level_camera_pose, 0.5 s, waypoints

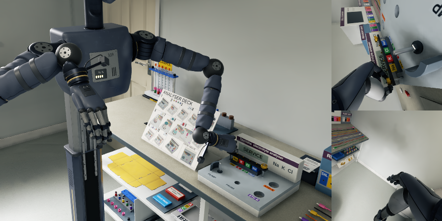R -182 435 876, 0 100 0, 65 0 -76, 96, tips 15 -12 123, 21 106 124, 4 106 125, -13 107 122, -28 104 102. L 326 786 1431, 32 54 78, -92 -1 39, 8, tips 18 -34 123, 14 -69 125, 7 -45 63, -10 -43 56, -22 -42 51. Base. Camera 894, 1 39 92, 100 -3 0
R454609469500600500565500424096t500500500i500500500m500500500r500500500l500500500 L581697608532554578408499539008t500500500i500500500m500500500r500500500l500500500 B500500500

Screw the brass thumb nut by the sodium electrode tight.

R455609469 L582697607556554563425500566000t500461480i511552469r500500501
